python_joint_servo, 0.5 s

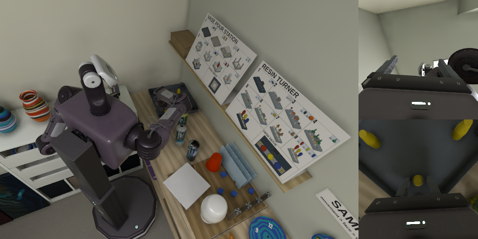R joints 87 -2 -124 65 -47 -11 -27, 602 36 28, 41 6 -91, 14 -99 0, 46. L joints -43 13 -13 136 7 89 98, 231 186 428, 0 0 100, -95 32 0, 110. Torso joints 821. Base. Camera -259 -504 1174, 57 27 -78, 53 -84 9
right.servo_j([1.521, -0.033, -2.156, 1.130, -0.816, -0.196, -0.475])
right.gripper.move(0.046)
left.servo_j([-0.757, 0.218, -0.221, 2.373, 0.121, 1.555, 1.710])
left.gripper.move(0.110)
torso.move(0.821)
base.move(0.000, 0.000, 0.000)

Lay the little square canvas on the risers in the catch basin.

right.servo_j([1.637, 0.327, -1.995, 1.715, -0.810, -0.503, -0.248])
right.gripper.move(0.026)
left.servo_j([-0.757, 0.221, -0.222, 2.376, 0.121, 1.553, 1.707])
torso.move(0.820)
